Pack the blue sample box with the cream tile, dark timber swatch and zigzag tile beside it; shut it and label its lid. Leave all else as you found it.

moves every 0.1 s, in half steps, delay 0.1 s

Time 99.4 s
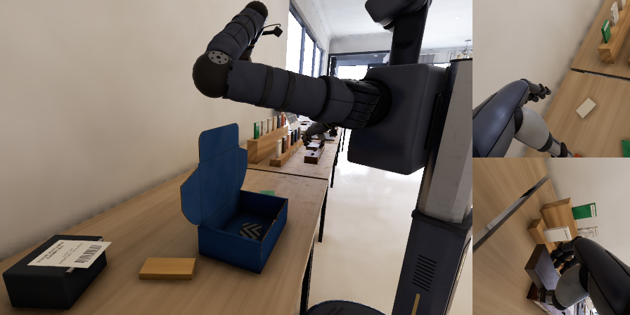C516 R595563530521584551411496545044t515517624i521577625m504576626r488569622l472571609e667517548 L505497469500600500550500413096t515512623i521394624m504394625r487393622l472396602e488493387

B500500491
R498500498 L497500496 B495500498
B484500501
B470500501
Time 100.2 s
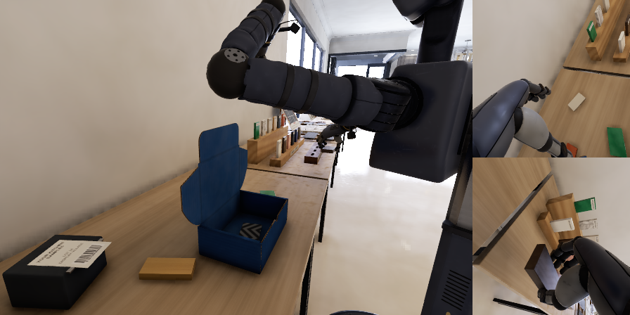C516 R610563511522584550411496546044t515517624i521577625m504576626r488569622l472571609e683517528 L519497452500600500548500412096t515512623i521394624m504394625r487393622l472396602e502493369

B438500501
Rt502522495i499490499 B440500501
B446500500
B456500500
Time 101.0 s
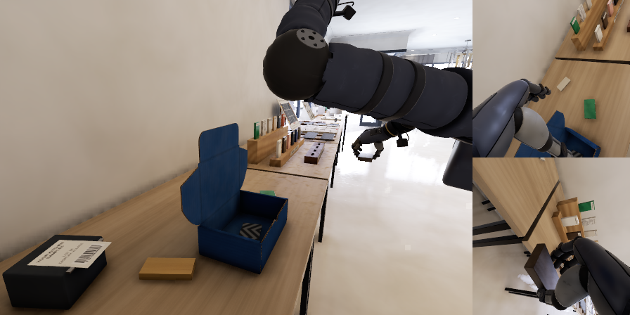C516 R630563482522584551411495546044t516517624i520577625m504576626r488569622l472571609e703517500 L540497422500600500549500413096t515512623i521394624m504394625r487393622l472396602e522493341

B502500521
R498498498 L500500498 B502500535
B502500547
L499498492 B503500557
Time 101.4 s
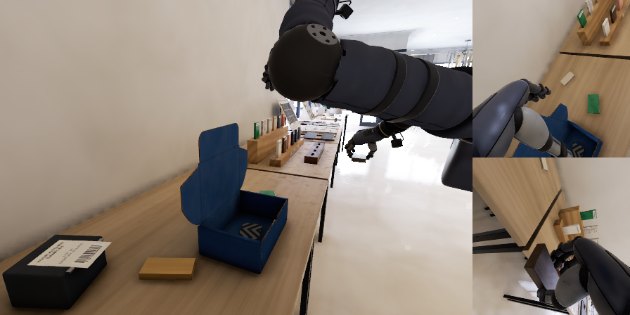C516 R619563480517584552407496537044t516517624i520577625m504576626r488569622l472571609e690517504 L535497412500600500556500417096t515512623i521394624m504394625r487393622l472396602e525493329

R498500498t500522495 B503500565
B503500571
B503500575
R500498498 B504500577
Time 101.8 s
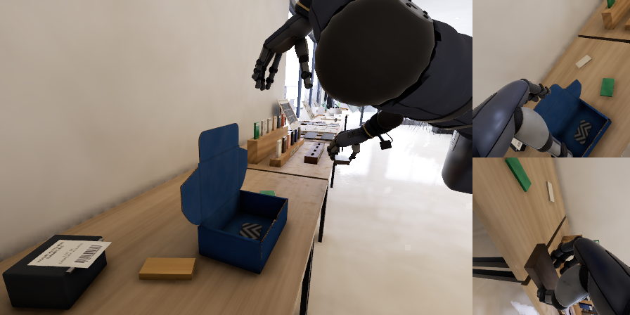C516 R596564471506584554402496518044t516517624i520577625m504576626r488569622l472571609e661517509 L528497387500600500572500431096t515512623i521394624m504394625r487393622l472396602e536494303

B504500577
B503500575
B503500570
Rt499522495m501487497 B503500563
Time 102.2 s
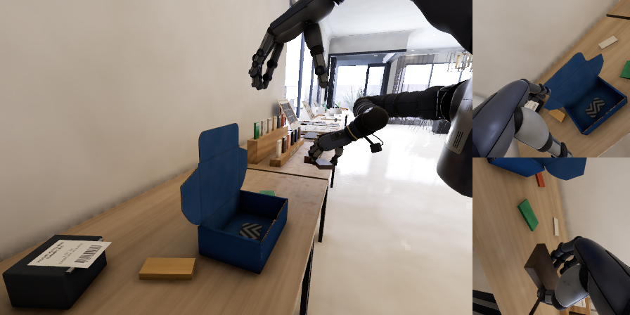C516 R575563456494584555400496495044t516517624i520577625m504576626r488569622l472571609e629517507 L526497358500600500586500449096t515512623i521394624m504394625r487393622l472396602e553494279

B502500555
R502500502 B502500545
B502500532
B501500519
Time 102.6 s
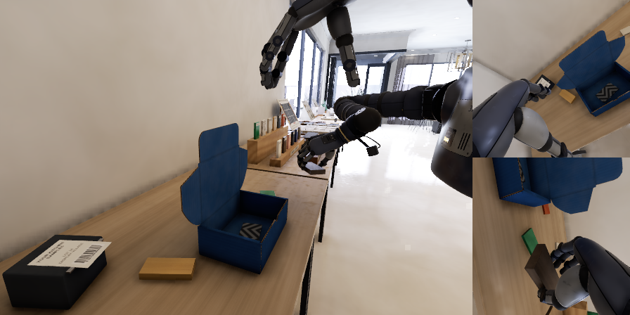C516 R564563444486584553402496482044t515517624i520577625m504576626r488569622l472571609e610517502 L529497341500600500592500461096t515512623i521394624m504394625r487393622l472396602e566494266

R501500504 L501500504 B500500508
R503500504 L501500506
hold
hold
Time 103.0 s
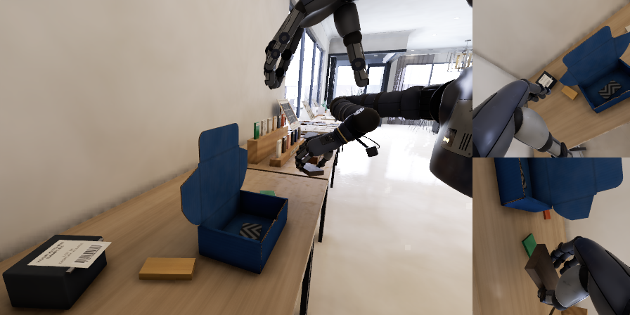C516 R563563443486584553402496480044t515517624i520577625m504576626r488569622l472571609e609517502 L529497340500600500593500462096t515512623i521394624m504394625r487393622l472396602e567493265

hold
hold
hold
R498500498
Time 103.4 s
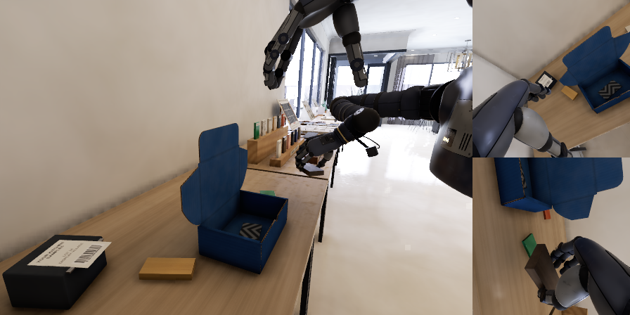C516 R563563443486584553402496480044t515517624i520577625m504576626r488569622l472571609e609517502 L529498340500600500593500462096t515512623i521394624m504394625r487393622l472396602e567493265

R481500483
R459500463
R439502444
R427502434
